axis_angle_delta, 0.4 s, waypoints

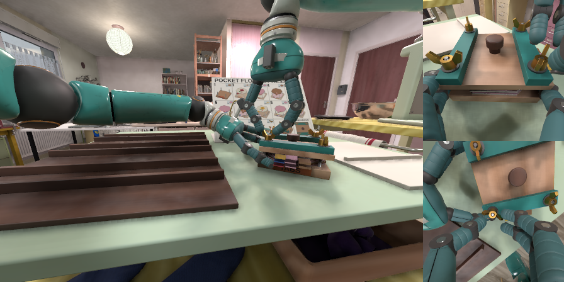R 480 -82 889, 0 0 -100, -54 -84 0, 20, tips 0 -19 145, 12 19 146, -12 18 147. L 528 -105 823, -32 -85 -42, -92 38 -7, 118, tips 0 69 145, 12 -67 145, -12 -65 148. Base. Camera 184 9 925, 97 9 -23, 9 -100 0

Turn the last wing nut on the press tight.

right position: 0.0 0.0 -1.2; rotation: 0.00 0.00 1.00 0.5; gripper: 2.1; thumb: 0.0 0.0 0.0; index: 0.0 0.0 0.0; middle: 0.0 0.0 0.0
left position: -0.1 0.0 -0.3; rotation: 0.88 0.47 -0.09 0.1; gripper: 10.4; thumb: 0.0 -3.1 0.4; index: 0.0 1.2 0.2; middle: 0.0 3.1 0.3
base: 0.0 0.0 0.0
